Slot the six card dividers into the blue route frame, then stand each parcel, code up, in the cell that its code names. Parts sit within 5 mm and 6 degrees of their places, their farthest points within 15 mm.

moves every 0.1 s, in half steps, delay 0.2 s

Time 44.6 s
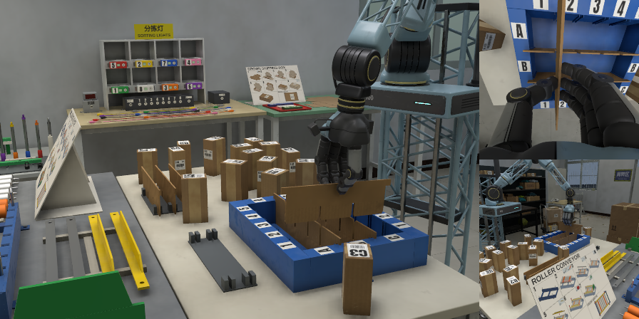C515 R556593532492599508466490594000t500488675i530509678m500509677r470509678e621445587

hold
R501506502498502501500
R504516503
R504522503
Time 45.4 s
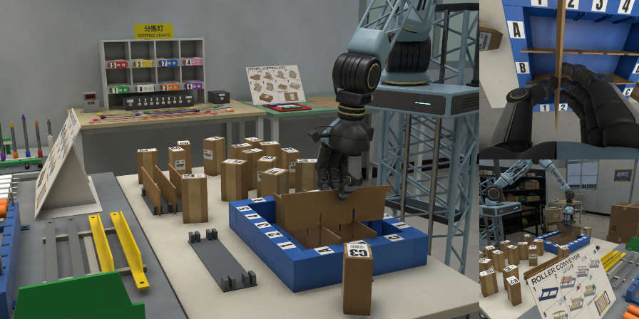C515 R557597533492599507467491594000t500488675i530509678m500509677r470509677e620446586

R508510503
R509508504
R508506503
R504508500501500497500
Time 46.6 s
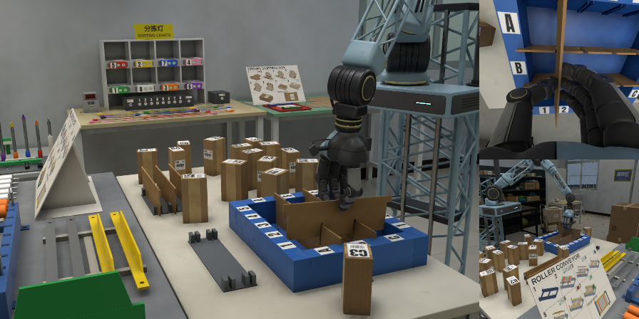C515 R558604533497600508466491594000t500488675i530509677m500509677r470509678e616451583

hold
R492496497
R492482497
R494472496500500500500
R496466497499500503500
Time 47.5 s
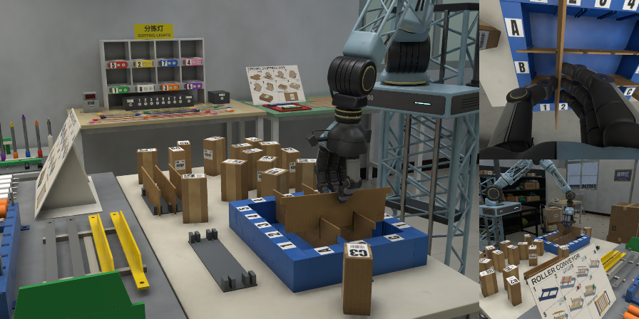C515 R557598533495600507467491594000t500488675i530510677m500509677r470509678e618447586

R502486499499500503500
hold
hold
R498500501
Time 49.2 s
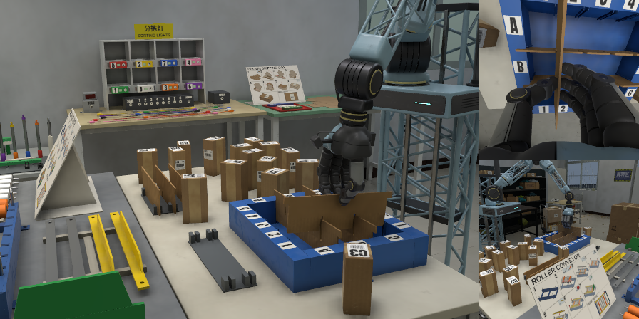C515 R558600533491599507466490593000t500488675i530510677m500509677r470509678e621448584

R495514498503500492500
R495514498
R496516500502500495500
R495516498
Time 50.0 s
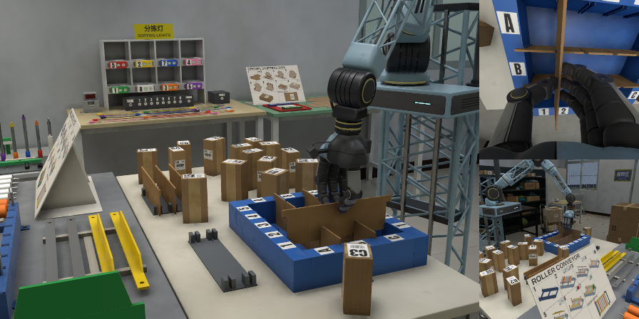C515 R557605533496600509465490593000t500488675i530510678m500510677r470509677e616452582

R500514500
R500528500
R500542500
R500548500i500487494
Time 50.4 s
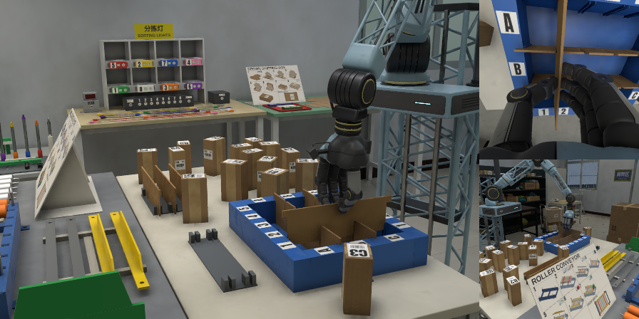C515 R557606533496600509465490593000t500488675i530510678m500510677r470509677e616452582

R501544502
R498534501
R498524501
R500520500
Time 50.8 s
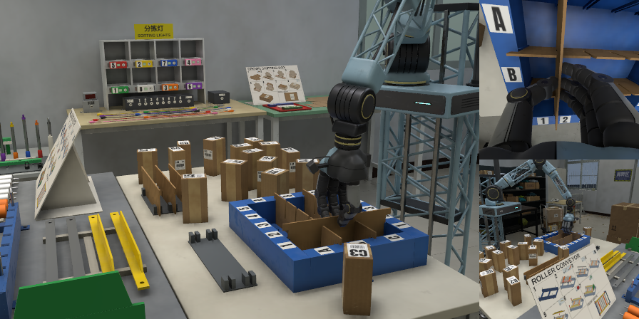C515 R557613533496600509465490593000t500488675i530510678m500510677r470509677e614458579

R500512500
hold
hold
R500500500
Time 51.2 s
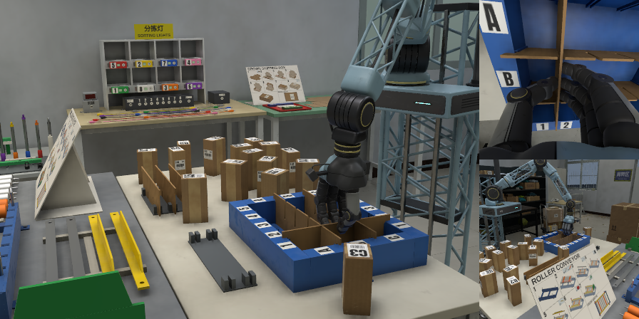C515 R557618533496600509465490593000t500488675i530510678m500510677r470509677e613460577

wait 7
Rt500519491m500490496
Rt500509496i500494497m500495498r500494497
Rt500499500i500500501m500499500r500500501
Ri500501500m500501500r500501500
hold
Rt500500499i500501499m500501499r500501499
Rt500499500i500501500m500502500r500501500
Rt500495500i500506500m500506500r500506500
Rt500493500r500506500
Rt500494500
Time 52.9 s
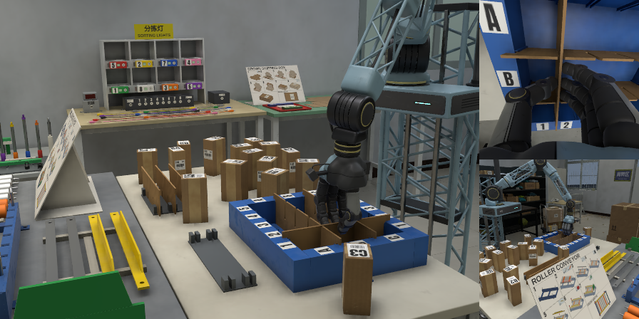C515 R557618533496600509465490593003t500486675i530512678m500512677r470511678e613460577

Rt500498501m500502501
hold
hold
hold
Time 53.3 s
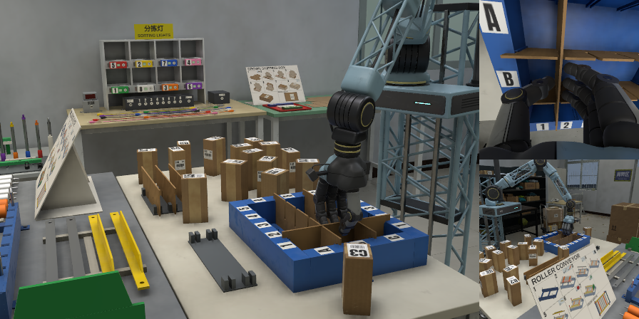C515 R557618533496600509465490593014t500480676i530517678m500517678r470517678e613460577

hold
R500488500
R501474502
R498448505
R490428512500496500500
R470416530500488500500
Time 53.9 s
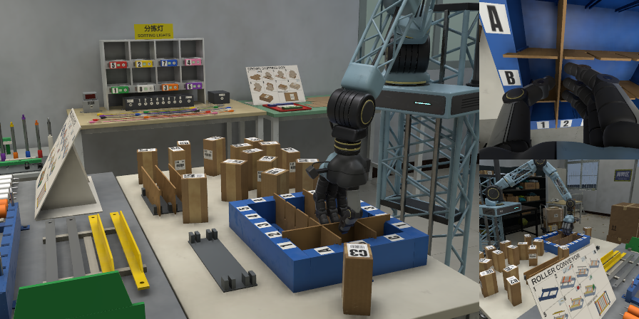C515 R557615533496600509465490593014t500481676i530517678m500518678r470517678e614458578

R450420552502480499500
R430436575502472499500
R419454588502466499500
R411470596502464499500
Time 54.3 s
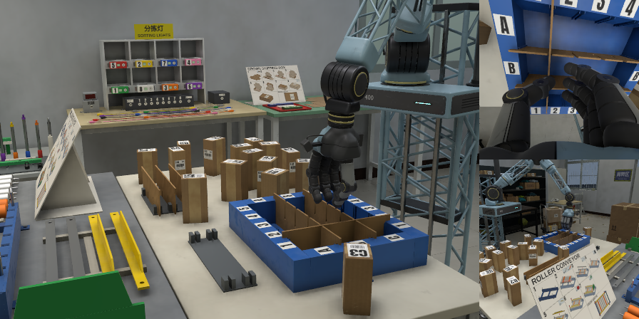C515 R552600538495600508458490590014t500481676i530517678m500518678r470517678e613447587

R408480597500464500500
R408488597500464500500
R409494599502462499500
R408496597502462499500
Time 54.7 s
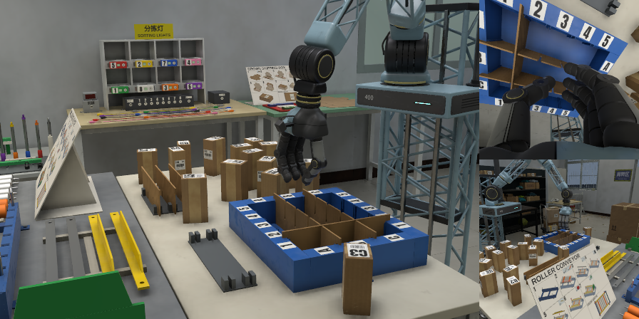C515 R534593557493600507437490577014t500481676i530517678m500517678r470517678e601438599

R408500597500462500500
R408500597500464500500
R409500599500464500500
R408500597500462500500
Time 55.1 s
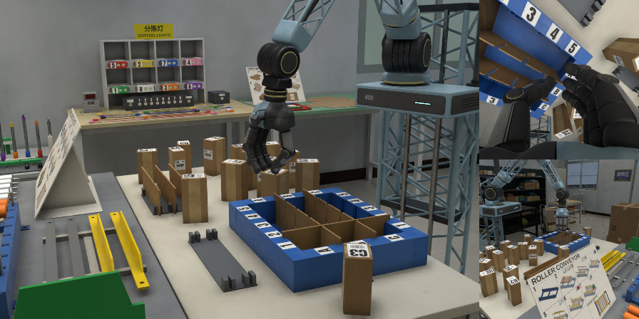C515 R515592577492600505419490557014t500481676i530517678m500517678r470517678e586436611

R409498599500462500500
R409498599500462500500
R408500597500462500500
R408500597500464500500
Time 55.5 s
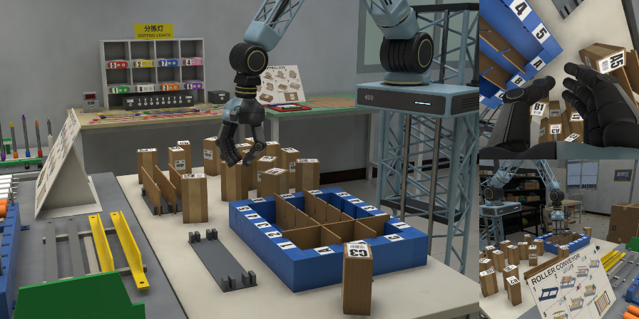C515 R496592597491600503406490533014t500481676i530517678m500517678r470517678e571436626

R408502597500464500500
R410502597500462500500e436522592
R408502597500462500500
R411502596498464501500
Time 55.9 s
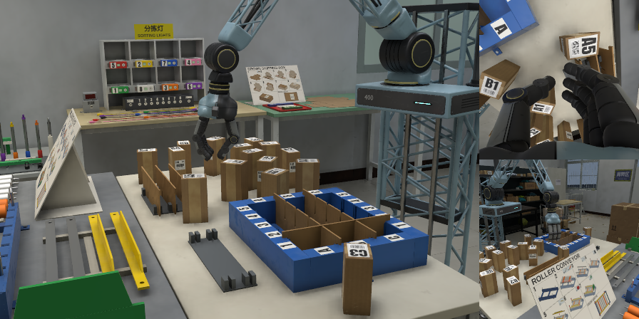C515 R479592615491600501401490511014t500481676i530517678m500517678r470517678e558438642

R419504588498468501500
R430506575500472500500
R441508561500476500500
R454510547500482500500
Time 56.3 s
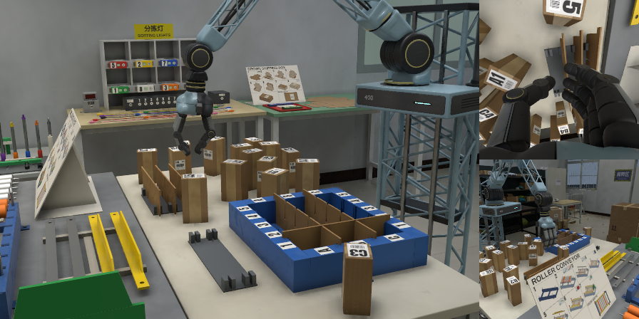C515 R460592635491600498402491484014t500481676i530517678m500518678r470517678e546444661

R466512535499486503500
R481522521
R493528508
R498526501500500500500
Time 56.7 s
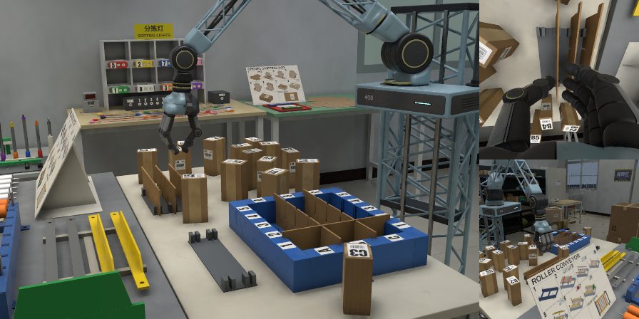C515 R448594648491600497406491468014t500481676i530517678m500518678r470517678e540450670

R500520500
R502512499
R502504499
hold
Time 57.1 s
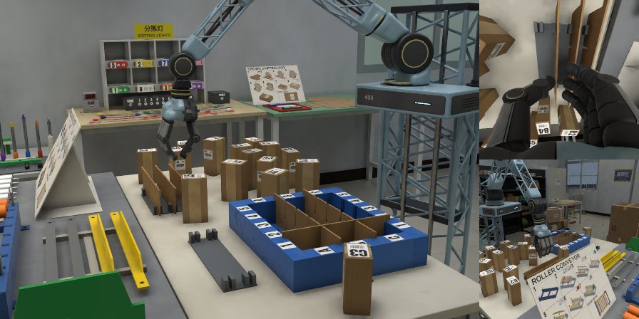C515 R447600649491600497406491467014t500481676i530517678m500517678r470517678e537454671

hold
R500512500t500502500i500498500m500498500r500499501
R502526499t500503499i500499499m500499499r500501500
R503548501500498500500t500505498i500497499m500497499r500499500
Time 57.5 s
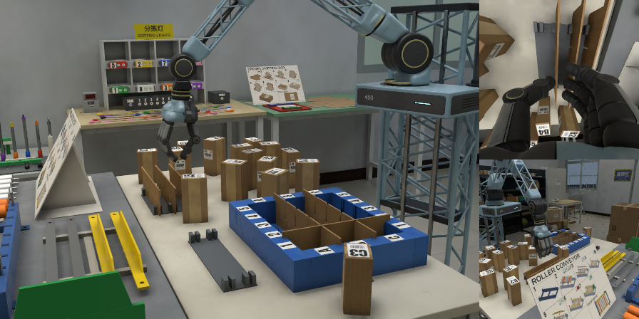C515 R447600649491600497406490467014t500481676i530517678m500517678r470517678e537454670

R503562501t500501500i500499500m500499500r500498500
R503564501
R500552500t500500501r500499500
R501536502t500504500i500496500m500496500r500497500
